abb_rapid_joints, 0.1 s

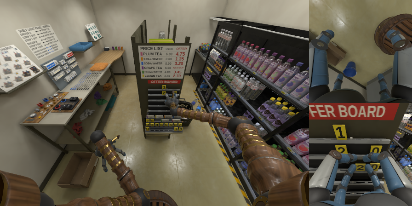R joints 37 67 -109 84 -19 -53 -122, 956 -168 280, 97 -1 -26, -19 -71 -68, 36, tips 0 -27 176, 23 0 174, 5 28 176, -28 -5 177. L joints 101 -26 -64 121 -24 -108 44, 445 354 98, 0 0 -100, 0 -100 0, 195, tips 0 110 179, 110 0 179, 0 -110 179, -110 0 179. Torso joints 544. Base. Head 0 43. Camera 121 -1 974, 73 0 -68, 0 -100 0
T_ROB_R: MoveAbsJ [37.3,66.6,-109.0,83.9,-18.8,-52.6,-121.7], vmax, fine, tool0;
T_ROB_R: g_MoveTo 35.7;
T_ROB_R: Set_thumb [0.0,-26.8,175.8];
T_ROB_R: Set_index [22.9,0.0,174.1];
T_ROB_R: Set_middle [5.2,28.5,176.4];
T_ROB_R: Set_ring [-28.2,-5.1,176.5];
T_ROB_L: MoveAbsJ [100.5,-25.5,-64.5,121.3,-24.1,-107.9,43.7], vmax, fine, tool0;
T_ROB_L: g_MoveTo 195.4;
T_ROB_L: Set_thumb [0.0,109.7,178.8];
T_ROB_L: Set_index [109.8,0.0,178.8];
T_ROB_L: Set_middle [0.0,-109.8,178.8];
T_ROB_L: Set_ring [-109.8,0.0,178.8];
Set_torso [544.2];
Set_base [0.0,0.0,0.0];
Set_head [-0.1,42.9];

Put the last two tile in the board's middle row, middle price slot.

T_ROB_R: MoveAbsJ [39.1,66.8,-109.9,87.4,-18.3,-54.3,-122.5], vmax, fine, tool0;
T_ROB_R: g_MoveTo 51.0;
T_ROB_R: Set_thumb [0.0,-35.8,178.8];
T_ROB_R: Set_index [35.9,0.0,179.1];
T_ROB_R: Set_middle [1.2,36.5,179.4];
T_ROB_R: Set_ring [-36.2,-1.1,179.6];
T_ROB_L: MoveAbsJ [100.5,-25.5,-64.4,121.3,-24.1,-107.9,43.7], vmax, fine, tool0;
Set_base [-0.1,-0.1,0.0];
Set_head [-0.1,43.0];
